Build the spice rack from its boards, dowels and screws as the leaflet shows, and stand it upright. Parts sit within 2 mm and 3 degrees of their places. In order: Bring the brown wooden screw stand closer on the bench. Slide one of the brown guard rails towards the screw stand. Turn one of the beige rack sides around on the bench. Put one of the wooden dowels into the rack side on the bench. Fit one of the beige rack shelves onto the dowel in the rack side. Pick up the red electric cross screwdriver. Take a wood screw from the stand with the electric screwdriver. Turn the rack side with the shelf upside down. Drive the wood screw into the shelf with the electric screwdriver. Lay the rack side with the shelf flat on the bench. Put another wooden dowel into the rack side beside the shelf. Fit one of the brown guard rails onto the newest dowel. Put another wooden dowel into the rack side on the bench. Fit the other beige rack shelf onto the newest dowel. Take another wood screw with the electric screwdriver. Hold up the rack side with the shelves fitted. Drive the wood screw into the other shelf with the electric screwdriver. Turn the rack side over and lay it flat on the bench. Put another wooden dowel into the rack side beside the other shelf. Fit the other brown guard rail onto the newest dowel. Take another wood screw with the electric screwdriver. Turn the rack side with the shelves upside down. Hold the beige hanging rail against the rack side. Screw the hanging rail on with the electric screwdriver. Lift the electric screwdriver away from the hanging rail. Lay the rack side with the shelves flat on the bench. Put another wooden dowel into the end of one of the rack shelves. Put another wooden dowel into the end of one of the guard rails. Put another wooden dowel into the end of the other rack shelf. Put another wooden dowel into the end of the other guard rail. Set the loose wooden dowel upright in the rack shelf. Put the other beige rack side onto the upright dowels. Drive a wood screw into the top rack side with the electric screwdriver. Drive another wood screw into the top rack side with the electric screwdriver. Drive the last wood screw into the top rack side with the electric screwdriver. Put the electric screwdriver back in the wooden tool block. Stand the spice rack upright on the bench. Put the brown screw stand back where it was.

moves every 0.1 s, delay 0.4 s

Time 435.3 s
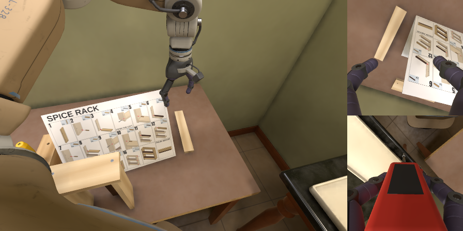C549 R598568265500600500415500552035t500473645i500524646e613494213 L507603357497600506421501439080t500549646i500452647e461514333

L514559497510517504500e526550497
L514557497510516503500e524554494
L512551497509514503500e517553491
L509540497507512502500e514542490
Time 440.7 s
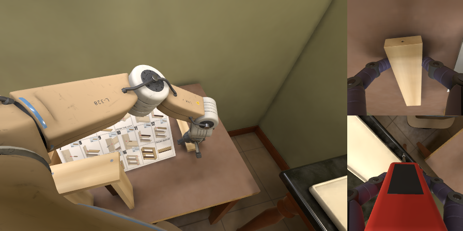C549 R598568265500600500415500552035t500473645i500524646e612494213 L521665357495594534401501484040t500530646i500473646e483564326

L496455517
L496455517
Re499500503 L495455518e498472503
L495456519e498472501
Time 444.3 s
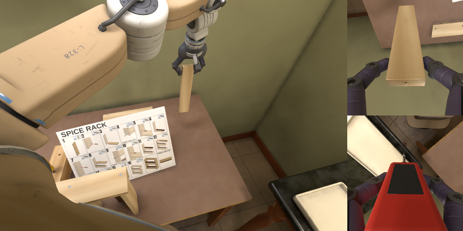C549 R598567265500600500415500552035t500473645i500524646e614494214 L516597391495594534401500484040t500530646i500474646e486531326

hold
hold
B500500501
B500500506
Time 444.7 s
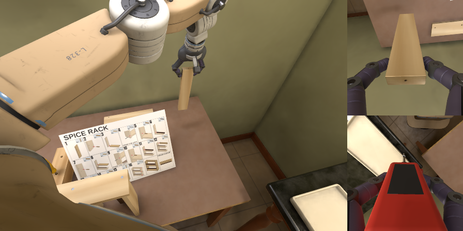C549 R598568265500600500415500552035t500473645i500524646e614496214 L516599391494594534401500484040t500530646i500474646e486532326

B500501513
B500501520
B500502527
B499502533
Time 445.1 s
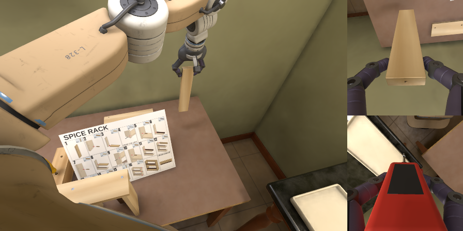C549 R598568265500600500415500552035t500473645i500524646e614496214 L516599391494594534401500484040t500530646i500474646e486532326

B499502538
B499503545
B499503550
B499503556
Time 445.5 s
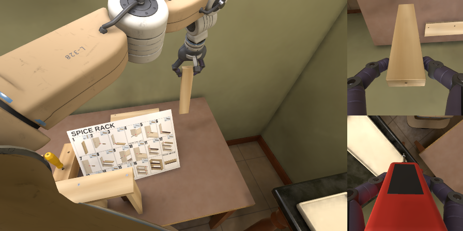C549 R598568265500600500415500552035t500473645i500524646e614496216 L516599391494594534401500484040t500530646i500474646e484532326

B499503561
B499504565
B498504570
B498505574
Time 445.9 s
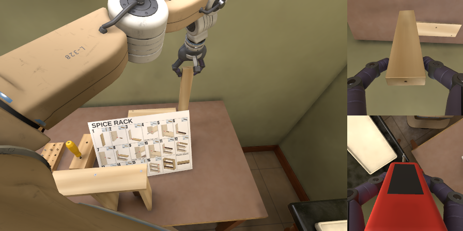C549 R598568265500600500415500552035t500473645i500524646e614496217 L516599391494594534401500484040t500530646i500474646e484532326

B498505577
B499505579
B498504581
B498504583
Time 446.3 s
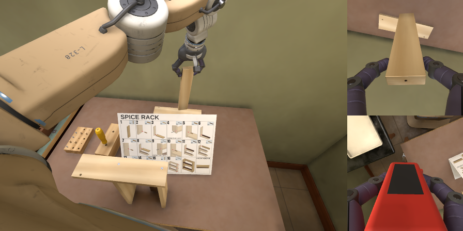C549 R598568265500600500415500552035t500473645i500524646e614496217 L516599391494594534401500484040t500530646i500474646e483532326

B498505584
B498505587
B498505585
B499505584
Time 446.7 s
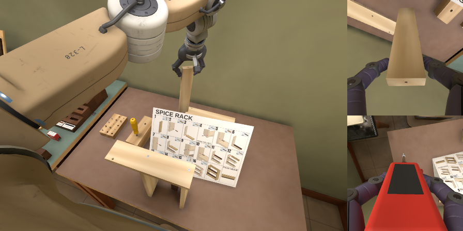C549 R598568265500600500415500552035t500473645i500524646e614496217 L516599391495594534401500484040t500530646i500474646e483532325

B499505583
B498505585
B498505580
B498505580
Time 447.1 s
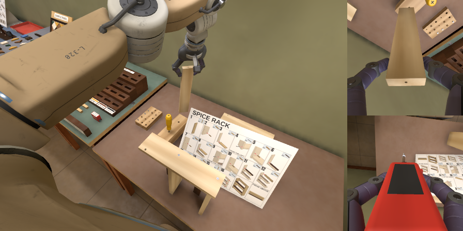C549 R598568265500600500415500552035t500473645i500524646e614496217 L516599391495594534401500484040t500530646i500473646e483532326

B498504574
B498504573
B499504569
B499504563
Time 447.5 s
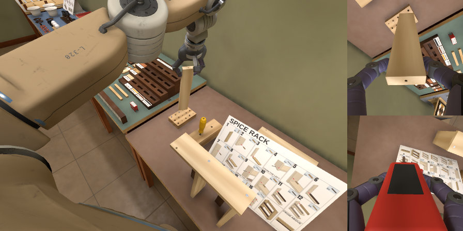C549 R598568265500600500415500552035t500473645i500524646e614496217 L516599391495594534401500484040t500530646i500474646e483532325

B499503558
B499503554
B499503549
B499503543
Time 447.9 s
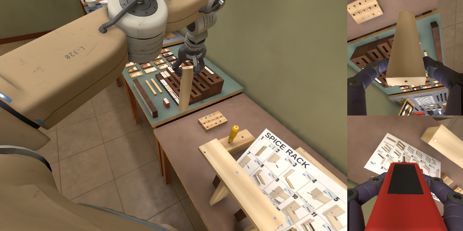C549 R598568265500600500415500552035t500473645i500524646e614496216 L516599391495594534401500484040t500530646i500474646e484532326

B499502536
Lt500491498i500511498 B499502530
B499501525
B500501519
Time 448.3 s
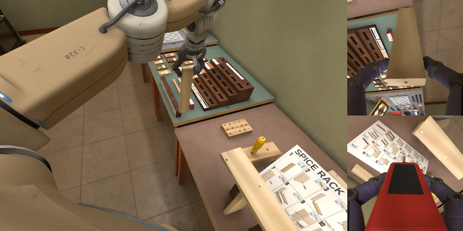C549 R598568265500600500415500552035t500473645i500524646e614496215 L516599391495594534401500484040t500530646i500474646e485532326

B500500512
L497499496
hold
hold
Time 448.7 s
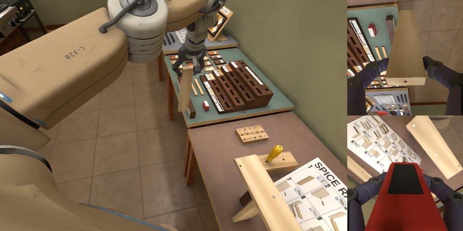C549 R598568265500600500415500552035t500473645i500524646e614496214 L516599391495594534401500484040t500530646i500473647e486532326

hold
hold
hold
L496500495500501500500
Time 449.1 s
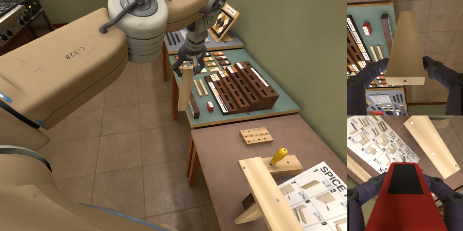C549 R598568265500600500415500552035t500473645i500524646e614496214 L516599391495594534401500484040t500530646i500473647e486532326

L497501493
L498502490499503500500
L500503486499505500500
L502506481498508501500
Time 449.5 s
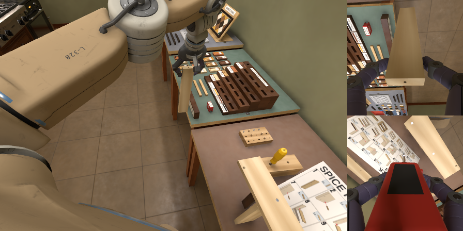C549 R598568265500600500415500552035t500473645i500524646e614496214 L516599391494594534401500484040t500530646i500473647e486532326

L504509477498511501500e487497508
L506511473497513502500e487496505
L506512469496515502500e493494503
L508513467496516502500e496495501
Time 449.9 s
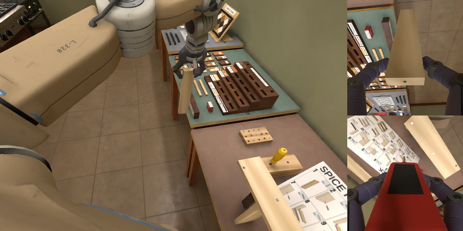C549 R598568265500600500415500552035t500473645i500524646e614496214 L517600387496594534401499490040t500530646i500473647e479531331

L509514466496517502500e500494499
L510515465495518502500e505494497
L509515465495518503500e506499497
L509515466496517503500e507503497
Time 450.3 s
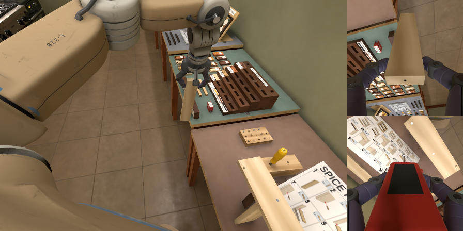C549 R598568265500600500415500552035t500473645i500524646e614496214 L521605376499595531401496510040t500530646i500473647e473528333

L509515467496517502500
L510514466496517502500
L510514467496517502500
L510515466496518503500
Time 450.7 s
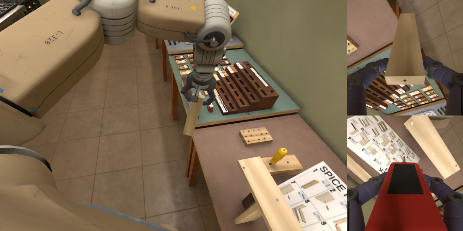C549 R598568265500600500415500552035t500473645i500524646e614496214 L525613361502597525407493535040t500530646i500473647e474527333

L509515466496518503500
L509515466496517502500
L510514467496517502500
L510514467496518502500
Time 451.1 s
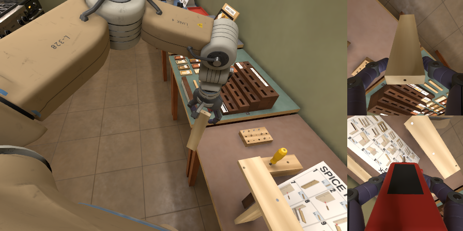C549 R598568265500600500415500552035t500473645i500524646e614496214 L530620347505598518419493558040t500530646i500473647e478530331

L510514467496517502500
L509514467496517503500
L509514468496517503500
L509513469497516502500
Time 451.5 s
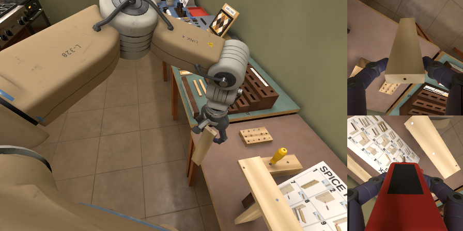C549 R598568265500600500415500552035t500473645i500524646e614496214 L535627333504599512437494578040t500530646i500473647e484534328

L509513471497515502500
L507510476497513501500
L505509479497511501500
L503506484498508501500
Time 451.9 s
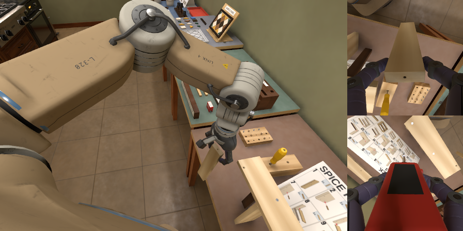C549 R598568265500600500415500552035t500473645i500524646e614496214 L539634319502600505459496591040t500530646i500473647e492538322

L502503489499506501500
L501501492
L500500496500501500500
L498499498
